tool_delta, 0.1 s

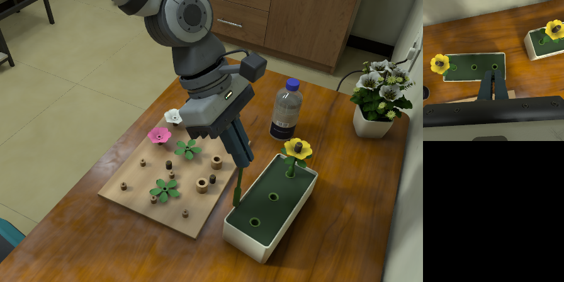R 66 428 382, 44 86 -27, -53 0 -85, 4. Camera 631, 3 72 69, 100 -4 0

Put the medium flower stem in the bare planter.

R509500509500500500496
